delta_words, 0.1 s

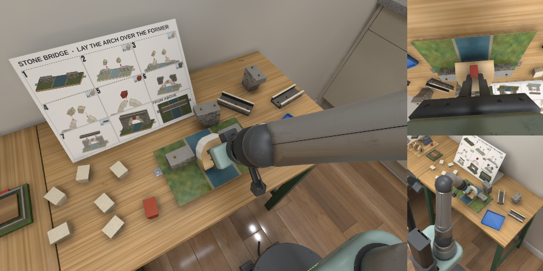R 61 505 295, -25 86 44, -87 0 -49, 15. Camera 598, 3 82 56, 100 -3 0

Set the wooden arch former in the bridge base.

R right 2 down 3 near 3 tipaway 5 tipleft 3 close 15
